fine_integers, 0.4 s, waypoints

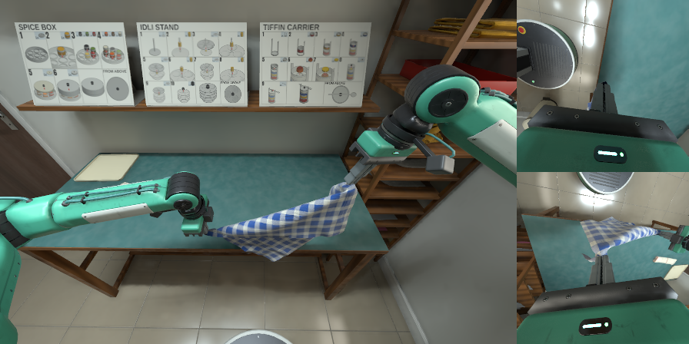R 446 -221 1169, 9 27 -96, -31 92 23, 2. L 452 175 936, 10 -1 -99, 99 0 10, 2. Base. Head 0 42. Camera 138 -1 1469, 74 0 -67, 0 -100 0
44631,-22099,116930,-4590,29521,3829,163,45152,17506,93628,21632,21707,1021,174,0,0,0,4,7326

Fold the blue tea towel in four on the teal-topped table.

50095,-22094,116473,-6347,28977,2803,32,48770,17508,93260,21691,21726,846,10,-17,8,2,-1,7326
